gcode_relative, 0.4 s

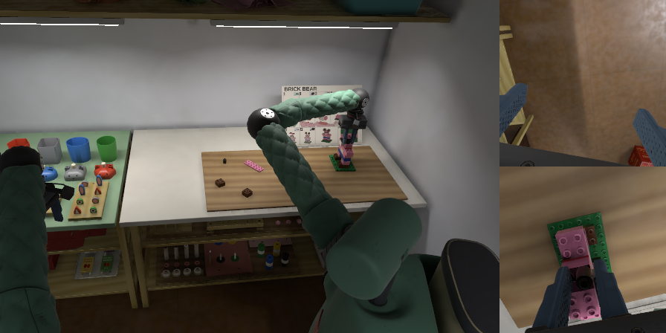R 58 -1017 154, 0 0 -100, 96 27 0, 24. L 865 -52 326, 0 0 -100, 0 100 0, 110. Base. Camera 268 564 1071, 12 -81 -58, -98 -18 6

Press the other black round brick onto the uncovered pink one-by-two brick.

T1 G91 G1 X11.0 Y2.7 Z31.4 A0.0 B0.0 C0.0 S37.4
T2 G91 G1 X0.0 Y0.4 Z0.0
